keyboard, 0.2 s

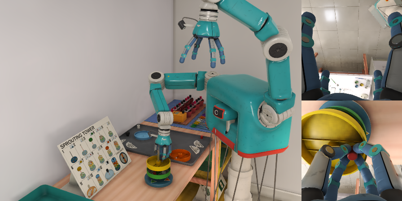R 46 800 1470, -8 99 -10, 98 10 17, 9, tips 0 -10 123, 12 0 123, 0 13 123, -11 0 123. L 167 200 1017, -9 100 -3, -28 0 96, 126, tips 0 73 123, 73 0 123, 0 -73 123, -73 0 123. Base. Camera 916, -1 31 95, 100 2 0

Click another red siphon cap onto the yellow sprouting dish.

R> f1 x9 thumb 0 -13 7 index 15 0 9 middle -2 17 10 ring -14 0 8
